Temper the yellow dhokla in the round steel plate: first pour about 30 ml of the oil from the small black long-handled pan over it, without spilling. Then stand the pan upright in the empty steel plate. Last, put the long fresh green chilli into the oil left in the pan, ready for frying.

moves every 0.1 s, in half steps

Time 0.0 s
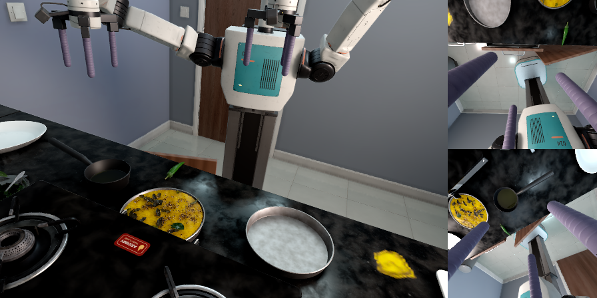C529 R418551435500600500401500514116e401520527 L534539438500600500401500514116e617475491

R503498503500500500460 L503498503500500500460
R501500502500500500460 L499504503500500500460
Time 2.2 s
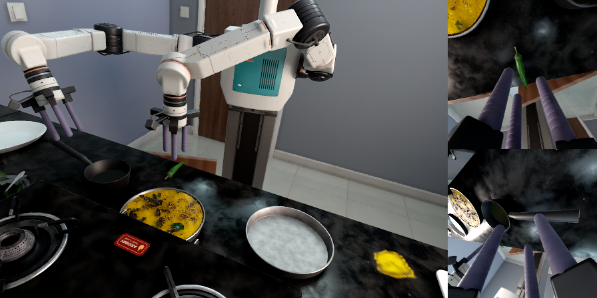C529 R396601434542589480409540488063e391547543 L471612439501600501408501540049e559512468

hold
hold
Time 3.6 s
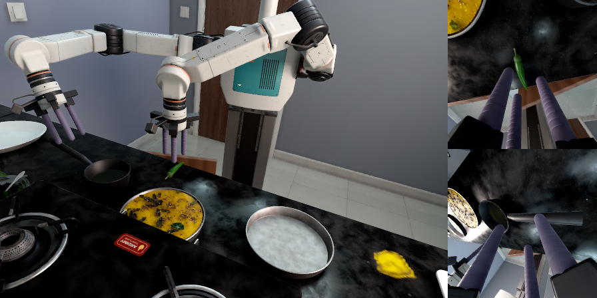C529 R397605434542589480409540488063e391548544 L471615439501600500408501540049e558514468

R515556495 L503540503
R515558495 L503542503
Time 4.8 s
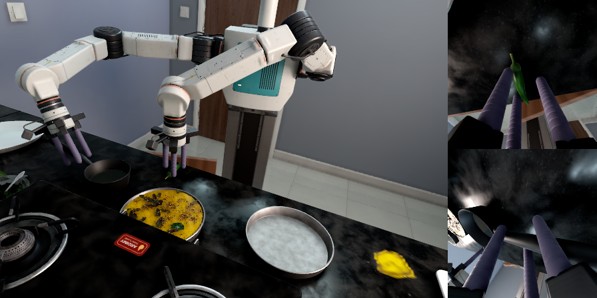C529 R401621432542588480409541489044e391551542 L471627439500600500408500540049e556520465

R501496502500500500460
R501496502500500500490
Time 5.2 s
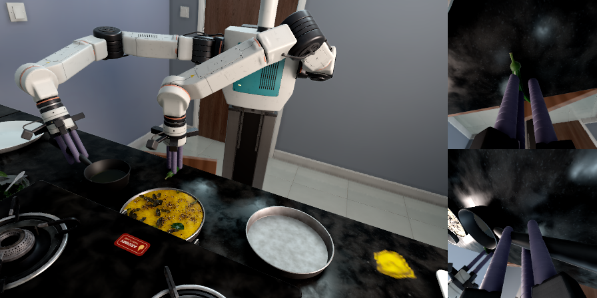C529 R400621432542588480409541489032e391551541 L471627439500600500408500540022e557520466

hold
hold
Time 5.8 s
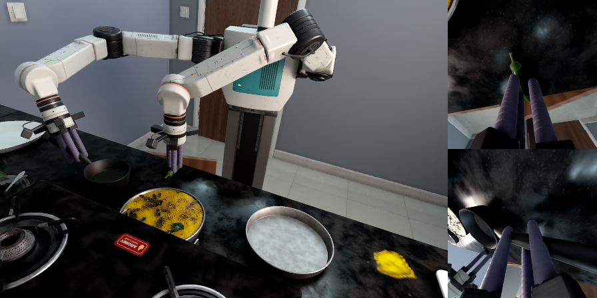C529 R400620432542589480409540489032e391551542 L471625439500600500408500540021e557519466

R503450503 L503454503
R503444501 L503448501
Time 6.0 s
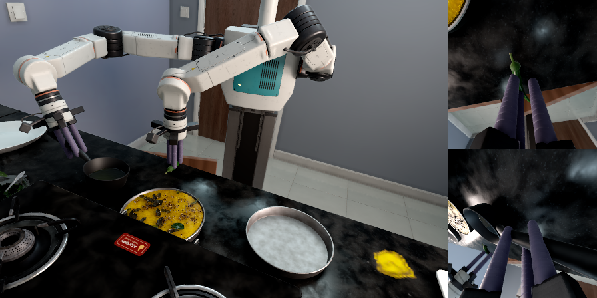C529 R400615432542589480409540489033e391550542 L471620439500600500408500540021e558516467

R503446501 L503450501
R503458501 L503462501
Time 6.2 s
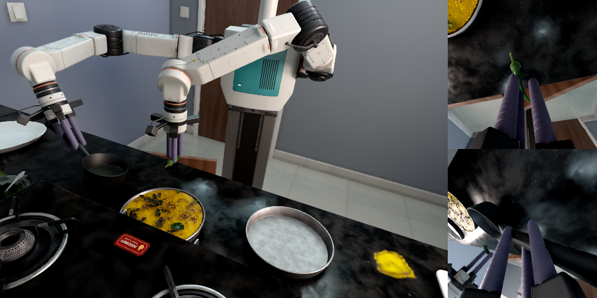C529 R400609432542589480409540489033e391549543 L471615439500600500408500540021e559513468

R503474503 L503476501
R503486501 L501488502
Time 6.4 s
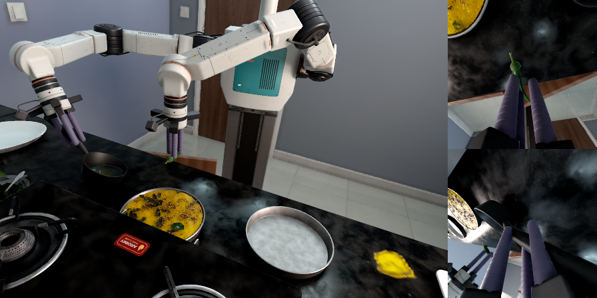C529 R400606432542588480409540489032e391548543 L471612439500600500408500540021e559512468

Le497510497
hold
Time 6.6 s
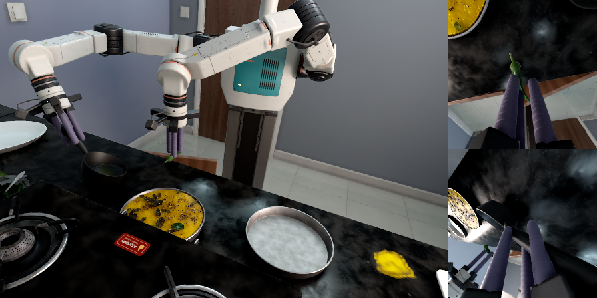C529 R400606432542588479409541489032e391548543 L471612439500600500408500540021e559512468

hold
hold
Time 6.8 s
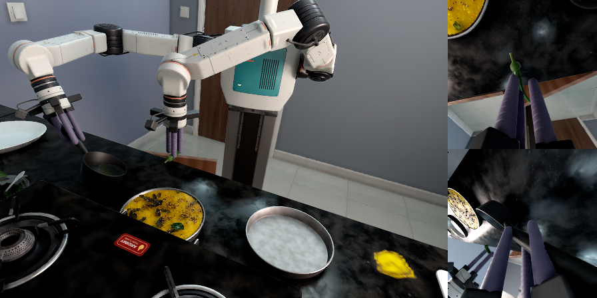C529 R400606432543588479410541489032e391548543 L471612439500600500408500540021e559512468

hold
hold
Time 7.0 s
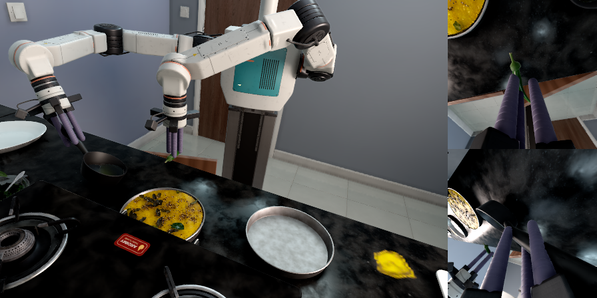C529 R400606432543588479410541489032e391548543 L471612439500600500408500540021e559512468

hold
hold
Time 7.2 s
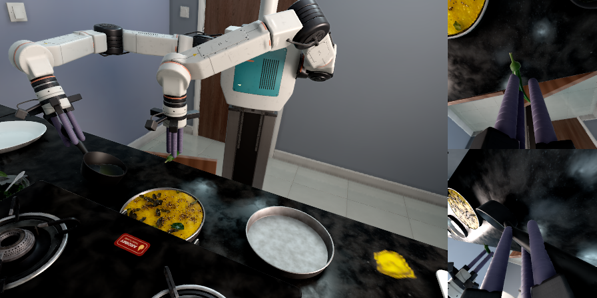C529 R400606432543588479410541489032e391548543 L471612439500600500408500540021e559512468

hold
hold
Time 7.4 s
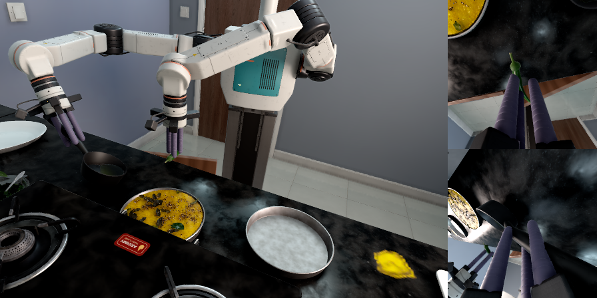C529 R400606432543588479410541489032e391548543 L471612439500600500408500540021e559512468

hold
R503504503 L503498501498500501496
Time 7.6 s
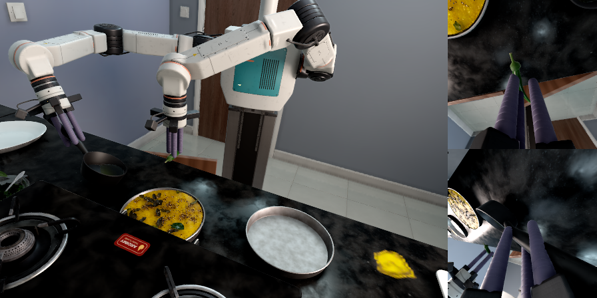C529 R400606432543588479410541489032e391548543 L471612439500600500408500540021e559512468

R503512503
R503526503
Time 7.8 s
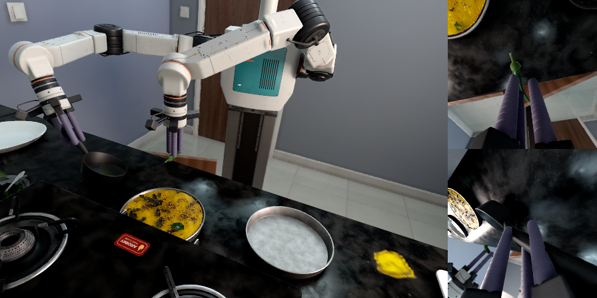C529 R400607432543588479410542489032e391548543 L471612439500600500408500540020e559512468

R503538501
R504542499
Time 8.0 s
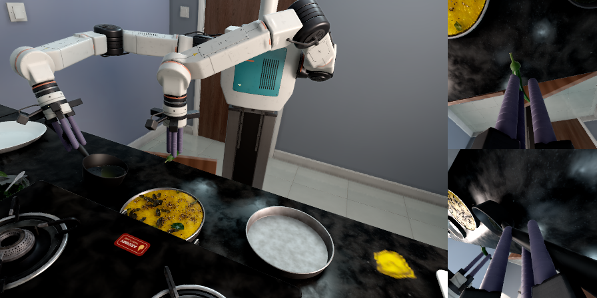C529 R400611432543588479410542489033e391549543 L471612439500600500408500540020e559512468

R503542501
R503536503
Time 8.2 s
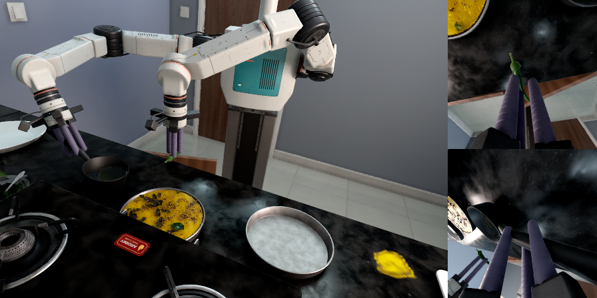C529 R400616432543588479410541489033e391550542 L471612439500600500408500540020e559512468

R503526503
R503514501
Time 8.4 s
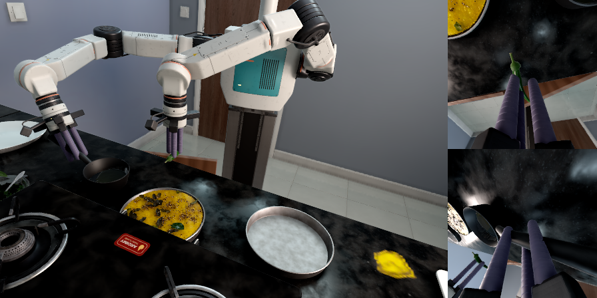C529 R400620432543588479410541489033e391551542 L471612439500600500408500540020e559512468

R503506501501500502517
R503502501
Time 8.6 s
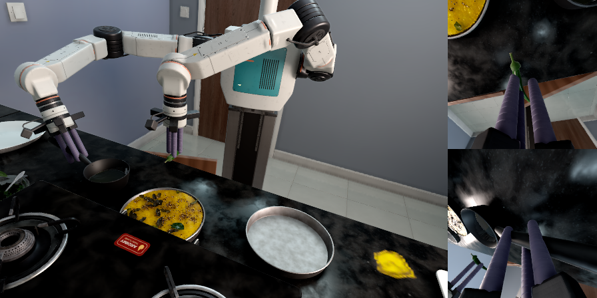C529 R400621432543588479410541489033e391551542 L471612439500600500408500540020e559512468

hold
L503498503
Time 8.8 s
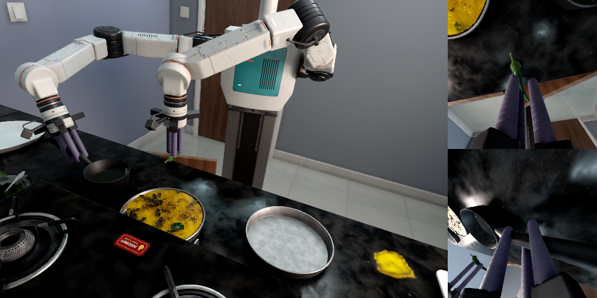C529 R400621432543588479410541489032e391551542 L471612439500600500408500540020e559512468

hold
hold
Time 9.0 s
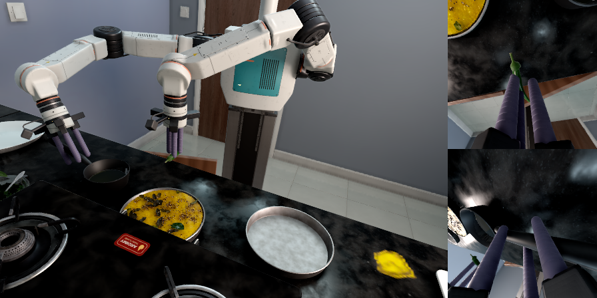C529 R400621432542588479409541489050e391551542 L471612439500600500408500540020e559512468

hold
R504498501495498504500
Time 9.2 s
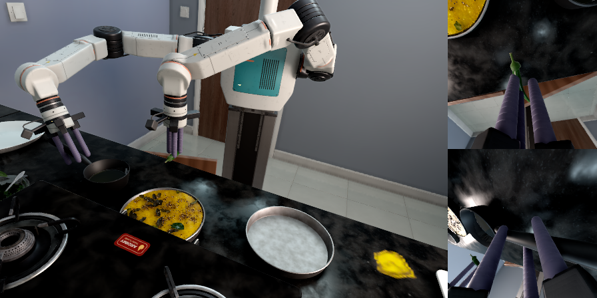C529 R400621432542588479409541489050e391551542 L471612439500600500408500540020e559512468

R506498498489498506500
R505498496482498510500
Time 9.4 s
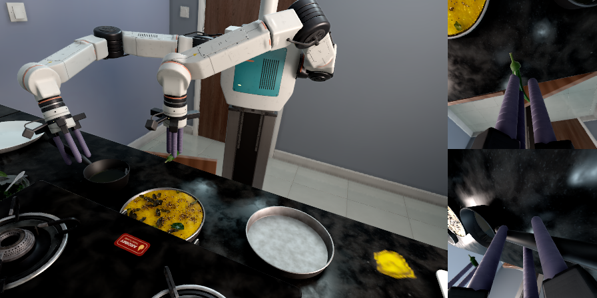C529 R401621432540588476409538487050e391551544 L471612439500600500408500540020e559512468

R506498494477496512500
R508498493473496514500
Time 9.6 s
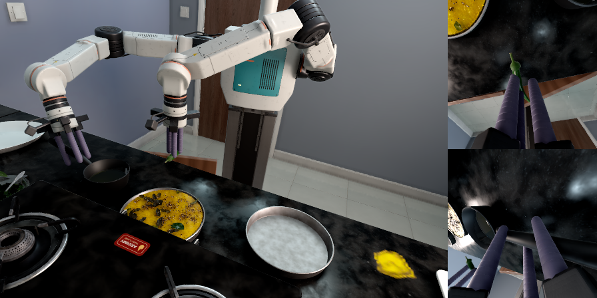C529 R401621431537588469407532482050e390552548 L471612439500600500408500540020e559512468

R510498492470496517500
R509496490470496517500
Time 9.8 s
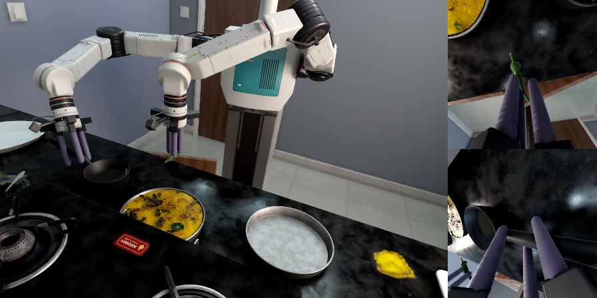C529 R402621430531586460406524477050e390552553 L471612439500600500408500540020e559512468

R511496490470498517500
R511498490470498517500
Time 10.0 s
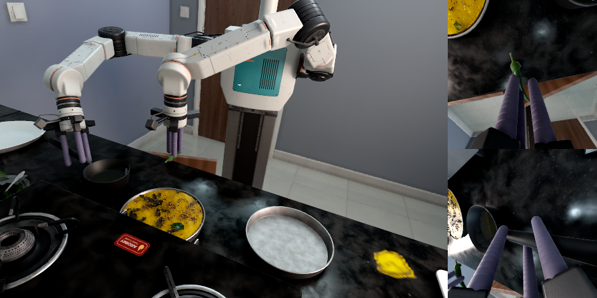C529 R403621428526583450405515474050e390553557 L471612439500600500408500540020e559512468

R512496492474496516500
R509494495481498511500
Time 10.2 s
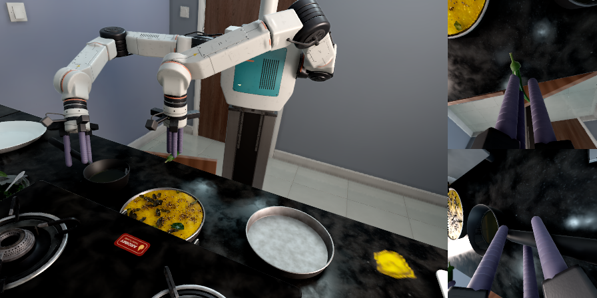C529 R404621427522579442404506472050e390554561 L471612439500600500408500540020e559512468

R508496497486500507500
hold
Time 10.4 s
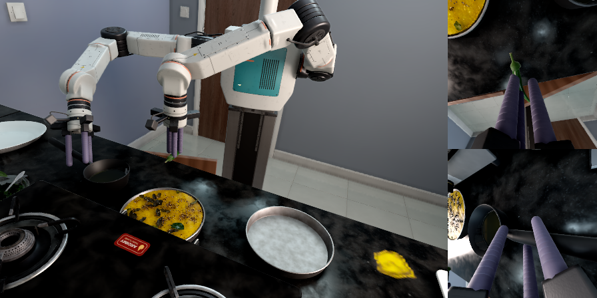C529 R404621427520576438404502471050e390554563 L471612439500600500408500540020e559512468

hold
hold
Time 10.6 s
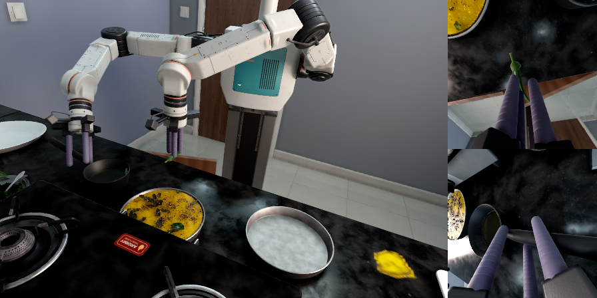C529 R405621426520576438404501471050e390554563 L471612439500600500408500540020e559512468

R502500499500500500490
R499502498
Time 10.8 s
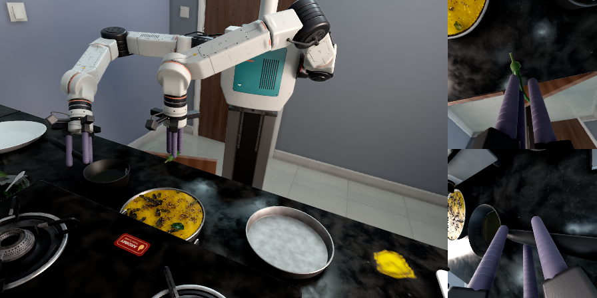C529 R405621426520576438404501471050e390554563 L471612439500600500408500540020e559512468

R499504498500502500500
R501504497
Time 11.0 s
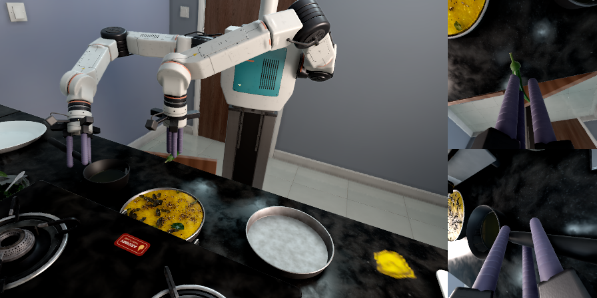C529 R404622426520576438404502472043e390554562 L471612439500600500408500540020e559512468

hold
hold
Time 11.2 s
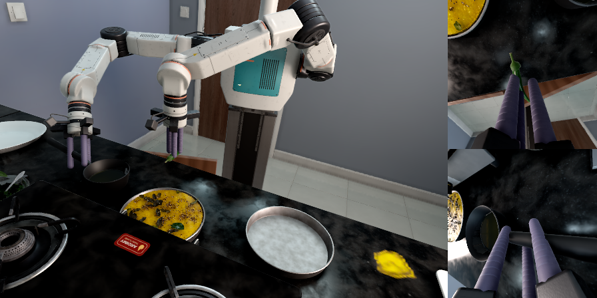C529 R404622426519576437404502472040e390554562 L471612439500600500408500540020e559512468

R501496502500500500460
hold
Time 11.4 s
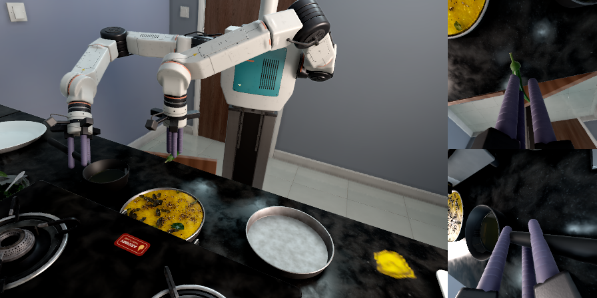C529 R404622426520576438404502472034e390554562 L471612439500600500408500540020e559512468

hold
hold
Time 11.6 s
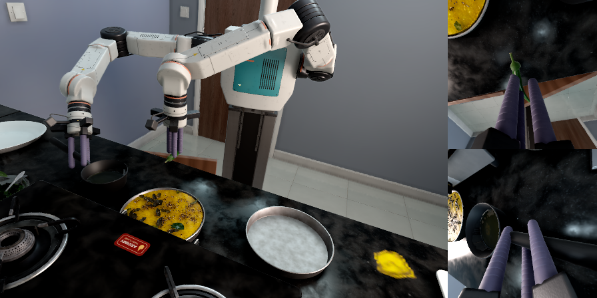C529 R404622426520576438404502472034e390554562 L471612439500600500408500540020e559512468

hold
hold
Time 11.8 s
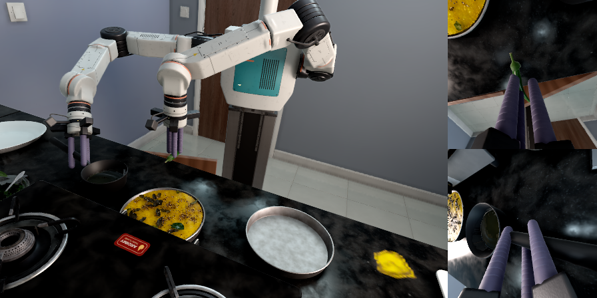C529 R404622426520576438404502472034e390554562 L471612439500600500408500540020e559512468

hold
hold
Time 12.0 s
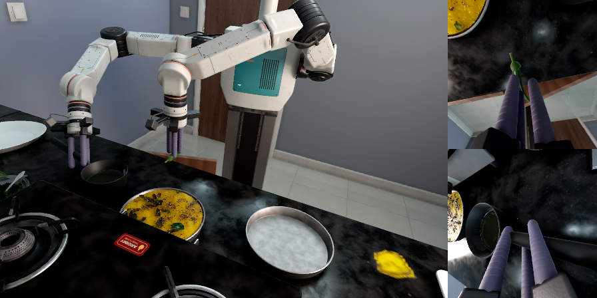C529 R404622426520576438404502472033e390554562 L471612439500600500408500540020e559512468

R503496501
R503492501
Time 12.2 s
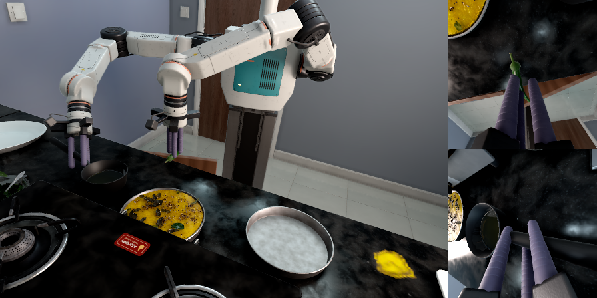C529 R404622426519576438404502472033e390554562 L471612439500600500408500540020e559512468

R503484501
R503472501
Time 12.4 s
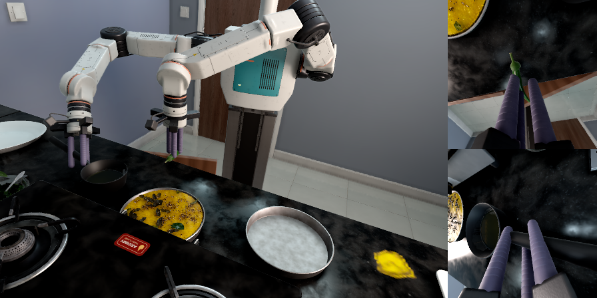C529 R404621425519576438404501472033e390554562 L471612439500600500408500540020e559512468

R503464503
R505458502
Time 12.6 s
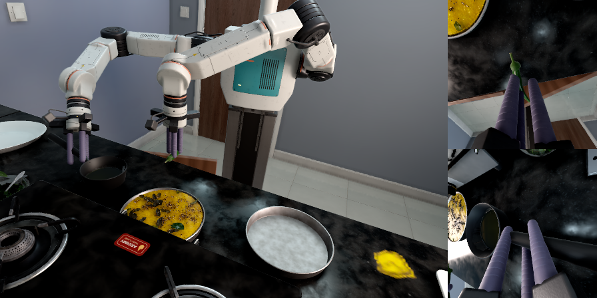C529 R404618426519576438404501472033e390554563 L471612439500600500408500540020e559512468

R504460501
R503470501
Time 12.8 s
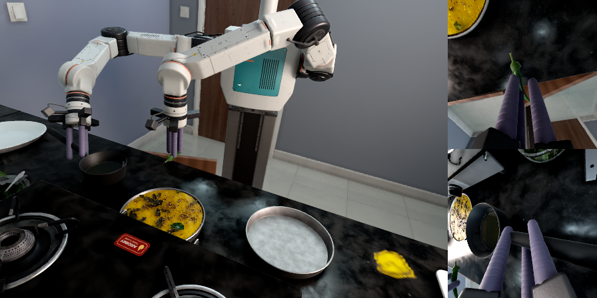C529 R404614426519576438404501472033e390553563 L471612439500600500408500540020e559512468

R503480501
hold
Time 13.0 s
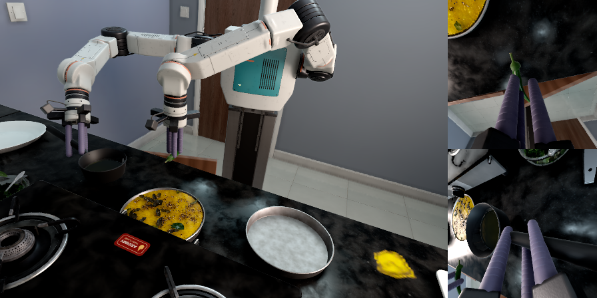C529 R404612425519576438404501472033e390553563 L471612439500600500408500540020e559512468

R503494503
hold
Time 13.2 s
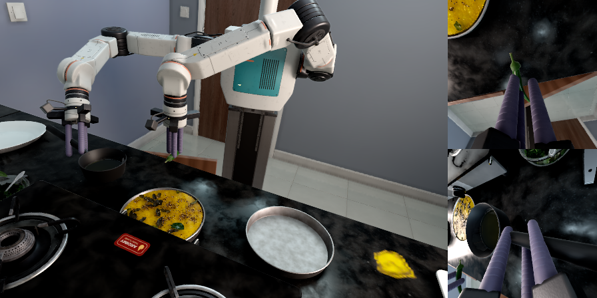C529 R404612425519576438404501472033e390553563 L471612439500600500408500540020e559512468

hold
R506494498497500499500 L513496495501504497500
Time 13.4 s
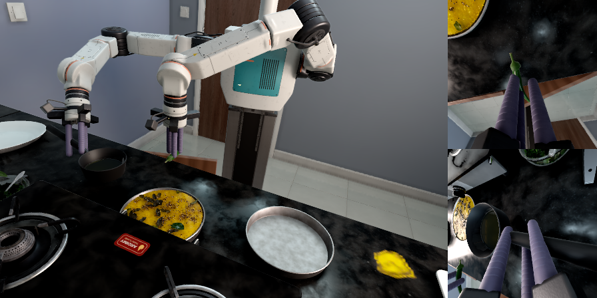C529 R404612426519576438404501472033e390553563 L471612439500600500408500540020e559512468

R508492493496498499500 L526494489501510497500
R514492487496496499500 L543494478503516497500
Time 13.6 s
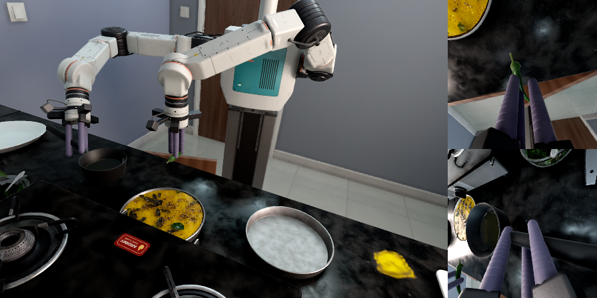C529 R404612425519575437404501472033e390553563 L473612438501600500410501543020e561512467

R519490481496492499500 L562492470502522495500e536510475
R524488472494490502500 L576490463504528492500e545512471
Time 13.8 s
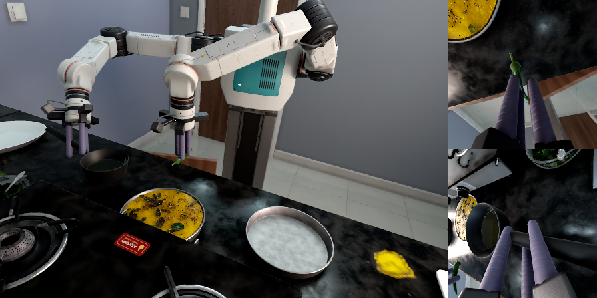C529 R406611422521574437405500469033e390553561 L480611434503600501414502551020e565512465

R529486467492488503500 L584488456506532492500e548510475
R533484461492486503500 L588488454505534490500e549510476
